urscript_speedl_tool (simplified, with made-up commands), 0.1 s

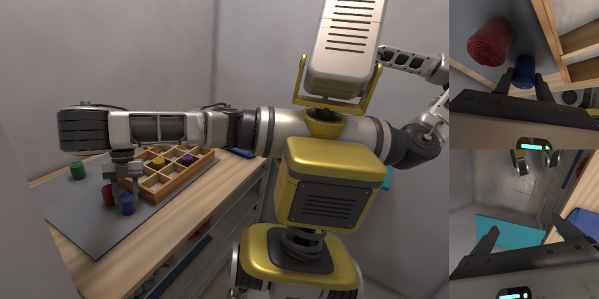R 412 280 753, 0 100 0, -100 0 10, 110. L -268 526 547, 10 91 -40, 97 0 24, 44. Base. Camera 582, 4 51 86, 100 -7 0

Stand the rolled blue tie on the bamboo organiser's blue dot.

right: speedl(in_tool([0.000, 0.000, 0.000, 0.00, 0.00, 0.00]), a=5)
right: rq_move(0)
left: speedl(in_tool([-0.048, -0.001, -0.109, 0.00, 0.00, 0.00]), a=5)
left: rq_move(172)
set_base([0.000, 0.000, 0.00])
